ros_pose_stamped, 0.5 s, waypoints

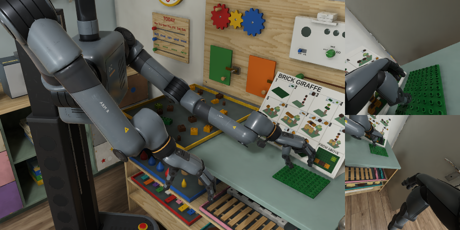R 395 -315 889, 0 0 -100, 100 0 0, 96, tips 17 -13 122, 29 106 123, 6 107 125, -18 107 121. L 783 19 754, 37 -6 -93, -92 12 -37, 48, tips 17 -14 124, 26 -79 125, 6 -79 125, -13 -40 67. Base. Camera 438 -987 1464, -11 88 -47, 99 12 -1
right_pose: {position: {x: 0.3948, y: -0.3150, z: 0.8893}, orientation: {x: -0.707, y: -0.707, z: 0.000, w: 0.000}}
right_gripper: {position: 0.0960}
right_thumb: {thumb_x: 0.0168, thumb_y: -0.0127, thumb_z: 0.1219}
right_index: {index_x: 0.0291, index_y: 0.1060, index_z: 0.1235}
right_middle: {middle_x: 0.0056, middle_y: 0.1070, middle_z: 0.1246}
right_ring: {ring_x: -0.0180, ring_y: 0.1068, ring_z: 0.1211}
left_pose: {position: {x: 0.7831, y: 0.0195, z: 0.7537}, orientation: {x: -0.646, y: 0.740, z: -0.144, w: 0.122}}
left_gripper: {position: 0.0483}
left_thumb: {thumb_x: 0.0167, thumb_y: -0.0145, thumb_z: 0.1240}
left_index: {index_x: 0.0265, index_y: -0.0791, index_z: 0.1248}
left_middle: {middle_x: 0.0056, middle_y: -0.0794, middle_z: 0.1247}
left_ring: {ring_x: -0.0131, ring_y: -0.0402, ring_z: 0.0666}
base: {forward: 0.0000, left: 0.0000, turn_left: 0.000}

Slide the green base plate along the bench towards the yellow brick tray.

right_pose: {position: {x: 0.3949, y: -0.3151, z: 0.8892}, orientation: {x: -0.707, y: -0.707, z: 0.000, w: 0.000}}
left_pose: {position: {x: 0.7809, y: 0.0199, z: 0.7437}, orientation: {x: -0.645, y: 0.740, z: -0.144, w: 0.126}}
left_gripper: {position: 0.0496}
left_thumb: {thumb_x: 0.0162, thumb_y: -0.0136, thumb_z: 0.1240}
left_index: {index_x: 0.0264, index_y: -0.0797, index_z: 0.1248}
left_middle: {middle_x: 0.0056, middle_y: -0.0799, middle_z: 0.1247}
left_ring: {ring_x: -0.0131, ring_y: -0.0402, ring_z: 0.0665}
base: {forward: 0.0002, left: 0.0000, turn_left: 0.000}
